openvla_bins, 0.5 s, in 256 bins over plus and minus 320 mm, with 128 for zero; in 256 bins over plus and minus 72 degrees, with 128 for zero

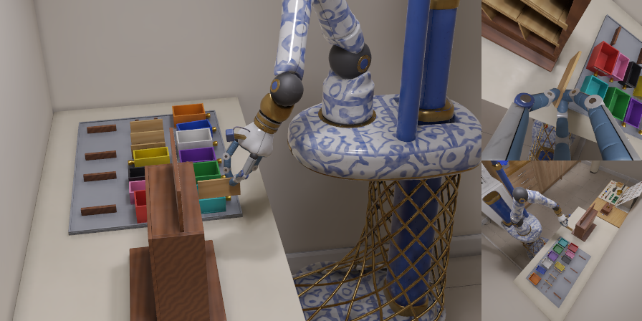R -17 42 1726, -48 79 38, -13 -49 86, 0, tips 0 -11 146, 5 4 145, -5 4 145. Base. Camera 1871, -3 -86 -50

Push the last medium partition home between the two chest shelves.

141 145 91 128 128 128 31 128 128 128 129 127 128 128 128 128 128 128 128
